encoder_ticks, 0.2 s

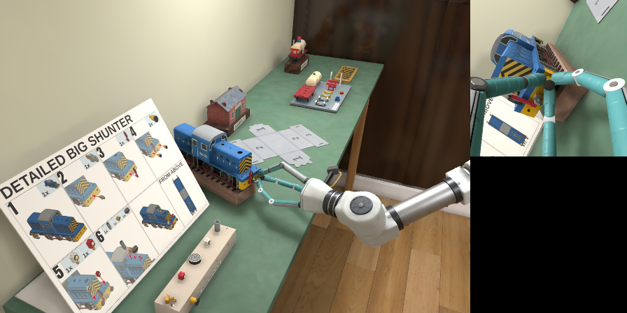R joints -1 41 -43 91 -69 -53 -62, 586 -334 72, 95 -29 -14, -13 4 -99, 7, tips 0 -10 198, 9 5 199, -7 6 199. Torso joints 457. Base. Camera 241 507 676, 39 -77 -51, -89 -45 1
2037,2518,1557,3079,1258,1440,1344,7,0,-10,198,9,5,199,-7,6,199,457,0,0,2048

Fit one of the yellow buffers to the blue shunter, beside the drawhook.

2038,2518,1557,3079,1258,1439,1344,9,0,-11,198,9,5,199,-8,5,199,457,0,0,2048
